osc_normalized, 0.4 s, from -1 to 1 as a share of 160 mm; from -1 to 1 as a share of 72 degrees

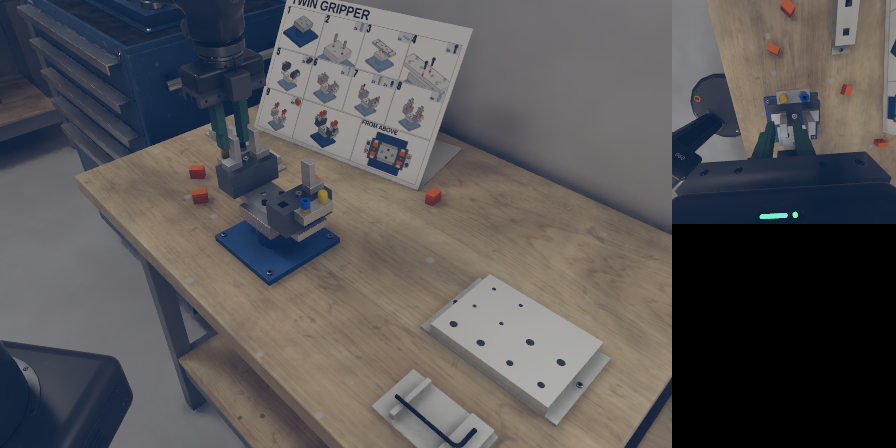R 514 -161 981, 0 0 -100, 79 -61 0, 25. Base. Camera -166 -437 1386, 77 13 -63, 16 -99 -1

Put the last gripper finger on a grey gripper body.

[0.230, 0.120, 0.170, 0.000, 0.000, 0.000, 0.55, 0.000, 0.000, 0.000]
